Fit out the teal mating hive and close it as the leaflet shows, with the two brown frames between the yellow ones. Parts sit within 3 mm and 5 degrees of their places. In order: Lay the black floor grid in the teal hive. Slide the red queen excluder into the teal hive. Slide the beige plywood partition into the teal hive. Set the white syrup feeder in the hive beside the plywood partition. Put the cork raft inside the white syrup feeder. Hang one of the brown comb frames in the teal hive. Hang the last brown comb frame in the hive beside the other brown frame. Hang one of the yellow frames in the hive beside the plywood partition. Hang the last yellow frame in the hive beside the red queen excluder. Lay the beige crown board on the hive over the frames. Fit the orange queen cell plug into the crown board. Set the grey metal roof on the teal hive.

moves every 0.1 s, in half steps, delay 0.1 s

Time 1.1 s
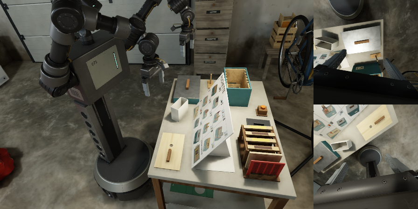C540 R482639440500600500444500417110e419544425 L532643534500600499556500583110e502560588

hold
B501500497
B502500490
B505500479
R499500496 L501500496 B508500467
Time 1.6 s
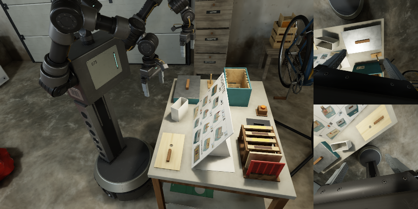C540 R481639439500600500443500418110e419544425 L533643531500600499557501582110e503560586

B511500456
B512499447
B514499439
R497500499 L497498499 B517499431
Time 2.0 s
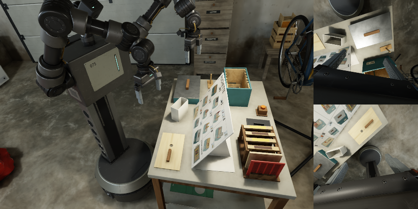C540 R475639424500600500432500426110e412543420 L538643509500600499567501574110e514560570

L497498497 B518499426
B519499419
B520498418
L499500498 B521498414
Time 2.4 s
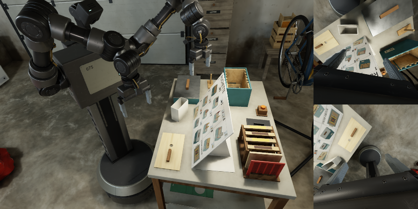C540 R461639403500600500418500442110e399543412 L541643472500600499581501558110e530559538

B521498415
B520498417
B520498420
B518499425
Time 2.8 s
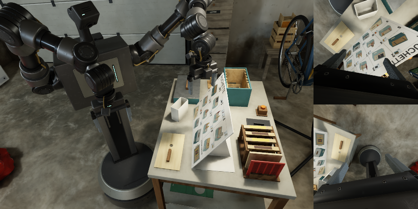C540 R440639383500600500407500464110e383543406 L535643430500600500593500537110e540560497

B517499430
B515499436
B513499444
L501498503 B511499453
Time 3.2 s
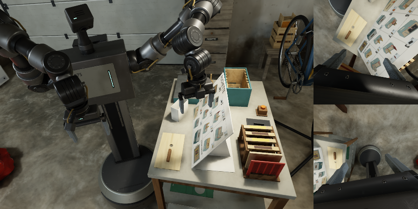C540 R421639371500600500402500482110e368543405 L523643399500600500598500518110e541559462

B509499463
L502498505 B506499474
B504500486
R504498502 L504500506
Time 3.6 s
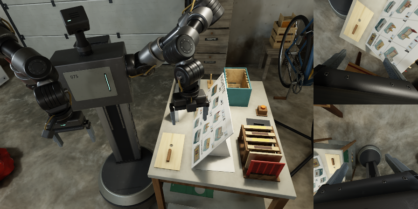C540 R410639366500600500400500492110e360543406 L514643385500600500600500508110e538559443

hold
R504500502
hold
hold
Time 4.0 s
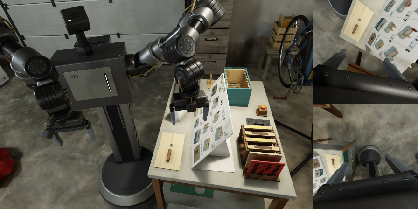C540 R410639366500600500400500492110e360544406 L515643385500600500600501508110e538560442

hold
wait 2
E506499
E526497
E557494
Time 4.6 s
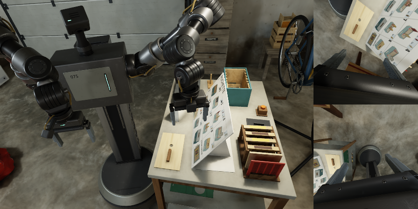C540 R410639366500600500400500492110e360544406 L515643385500600500600500508110e538560442

E592491
E622488
E642486
E649485
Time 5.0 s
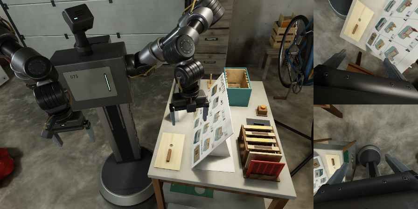C540 R410639366500600500400500492110e360544406 L514643385500600500600500508110e538560442

E642485
E621487
E589491
E553495
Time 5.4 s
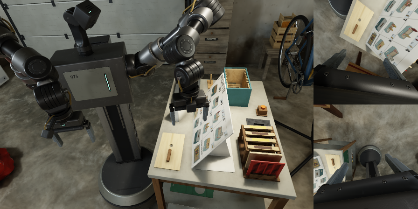C540 R410639366500600500400500492110e360544406 L514643385500600500600500508110e538560442

hold
hold
hold
hold
